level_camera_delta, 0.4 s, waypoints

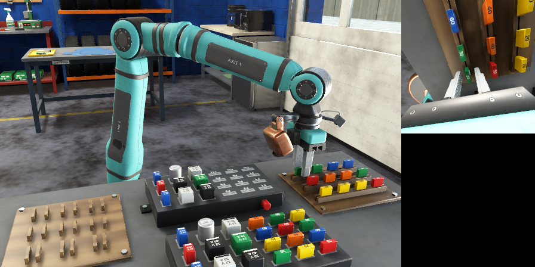R 268 428 864, 0 100 0, 30 0 -96, 30. Camera 460, 0 36 93, 100 0 0

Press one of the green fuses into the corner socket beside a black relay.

R499500499500500500470
